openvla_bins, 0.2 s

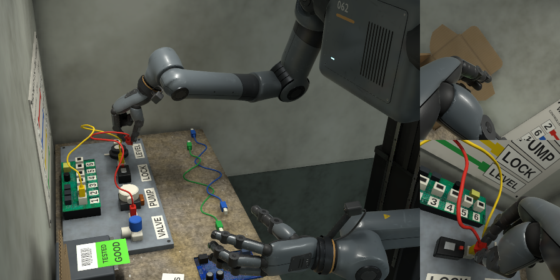R -210 -12 1364, 1 85 53, -99 -6 12, 0, tips 22 35 124, 25 59 125, 6 43 67, -13 40 59. L 50 149 906, -78 -38 50, 62 -33 71, 96, tips 17 13 122, 29 -106 123, 6 -107 125, -18 -107 121. Base. Camera 788, 2 -87 -49

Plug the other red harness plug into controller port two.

114 133 110 102 119 123 0 128 128 128 128 128 128 128 128 128 128 128 128 128 128 128 128 128 128 255 128 128 128 128 128 128 128 128 128 128 128 128 128 128 128
